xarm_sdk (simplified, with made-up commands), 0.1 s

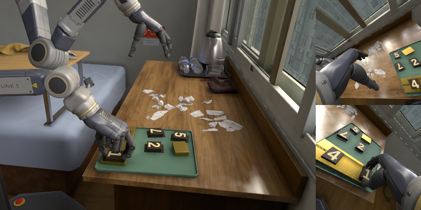R 376 -213 27, 2 1 -100, 97 -23 2, 38, tips 15 20 124, 24 73 126, 6 73 125, -10 42 56, -22 42 51. L 494 3 252, 0 0 -100, -100 0 0, 96, tips 15 12 123, 21 -106 124, 4 -106 125, -13 -107 122, -28 -104 102. Camera 378 -798 439, 17 89 -41, 99 -17 5
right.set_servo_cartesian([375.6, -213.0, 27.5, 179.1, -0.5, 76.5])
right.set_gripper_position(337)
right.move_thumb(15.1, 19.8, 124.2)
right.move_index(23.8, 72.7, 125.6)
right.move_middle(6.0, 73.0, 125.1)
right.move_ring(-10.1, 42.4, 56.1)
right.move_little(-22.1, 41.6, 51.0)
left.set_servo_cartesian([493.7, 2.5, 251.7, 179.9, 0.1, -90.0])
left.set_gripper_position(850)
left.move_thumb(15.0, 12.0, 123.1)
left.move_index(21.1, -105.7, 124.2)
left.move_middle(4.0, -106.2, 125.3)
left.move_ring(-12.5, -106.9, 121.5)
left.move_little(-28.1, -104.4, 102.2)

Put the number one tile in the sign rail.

right.set_servo_cartesian([375.6, -213.1, 27.1, 179.1, -0.5, 76.5])
right.set_gripper_position(360)
right.move_thumb(15.1, 17.8, 124.2)
right.move_index(23.8, 74.7, 125.6)
right.move_middle(6.0, 75.0, 125.1)
right.move_ring(-10.4, 42.2, 56.1)
right.move_little(-21.9, 40.1, 51.1)
left.set_servo_cartesian([493.7, 2.6, 251.7, 179.9, 0.1, -90.0])
